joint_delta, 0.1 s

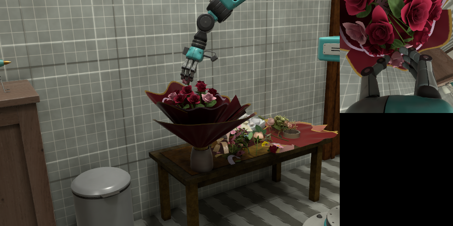R joints -48 73 59 -13 29 -75, 439 562 399, 6 36 -93, -67 70 23, 26, tips 0 -21 122, 19 13 121, 0 20 123, -19 18 123. Camera -714 1235 604, 86 -43 -25, -46 -89 -6

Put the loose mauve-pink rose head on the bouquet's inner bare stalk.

R500500500500499500485t500503499i500500500m500498500r500498500
